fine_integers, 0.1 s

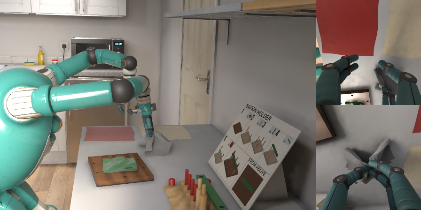R 569 19 80, 19 0 -98, 6 100 1, 0, tips 0 -8 145, 12 9 145, -12 5 146. L 491 196 144, 0 1 -100, 100 -3 0, 46, tips 0 32 145, 12 -31 147, -12 -31 147. Base. Camera 310 -1509 559, 18 96 -22, 98 -18 3
56889,1913,7990,915,29457,112,0,0,-849,14482,1152,860,14459,-1151,533,14622,49072,19588,14413,-22545,-21820,-92,4599,0,3211,14532,1152,-3073,14692,-1151,-3124,14709,0,0,0

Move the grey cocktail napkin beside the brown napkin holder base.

57267,1817,9785,782,29693,-2,0,0,584,13770,1151,197,14153,-1151,-628,14065,49103,19586,14376,-22546,-21822,-84,4592,0,3240,14562,1151,-3082,14685,-1151,-3133,14703,2,8,0
